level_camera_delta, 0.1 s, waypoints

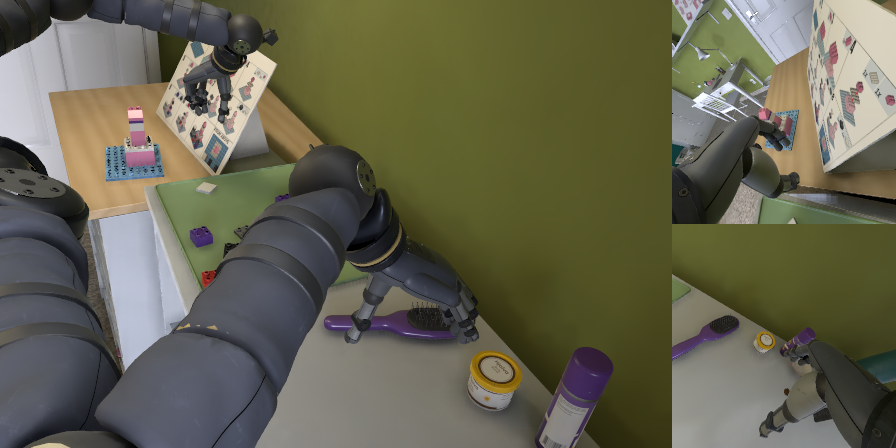R 114 441 465, 0 100 0, 96 0 28, 96, tips 15 -12 123, 21 106 124, 4 106 125, -13 107 122, -28 104 102. L -226 518 1168, -1 100 -1, 82 1 -57, 41, tips 15 -19 124, 24 -75 125, 6 -75 125, -10 -40 66, -21 -39 60. Base. Camera 1492, 5 56 83, 100 -9 0

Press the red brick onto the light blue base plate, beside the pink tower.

R500500500 L531503476500521499499t501500500i500500500m500500500r500500500l500499499 B500500500
